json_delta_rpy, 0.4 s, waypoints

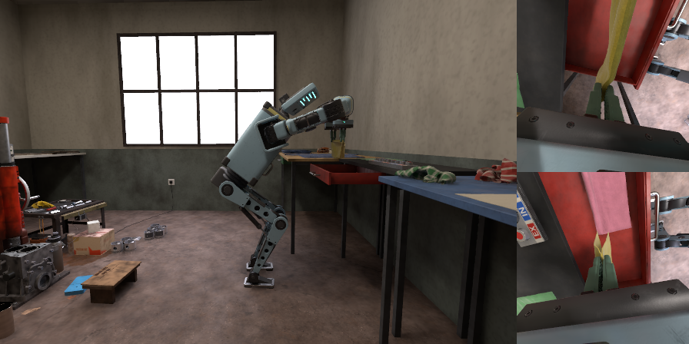R 511 -110 940, 0 0 -100, -100 1 0, 3. L 510 98 941, 0 -1 -100, -100 0 0, 7. Base. Camera 29 -1698 921, -2 99 -11, 100 2 0

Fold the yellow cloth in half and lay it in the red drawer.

{"right": {"position": {"x": -55.7, "y": 0.9, "z": -18.5}, "rotation": {"roll": -0.1, "pitch": 0.0, "yaw": 0.0}, "grip": 0.00}, "left": {"position": {"x": -56.3, "y": 0.7, "z": -17.9}, "rotation": {"roll": 0.0, "pitch": 0.3, "yaw": 0.0}, "grip": 0.04}, "base": {"forward": 0.1, "left": -0.1, "turn_left": 0.0}}
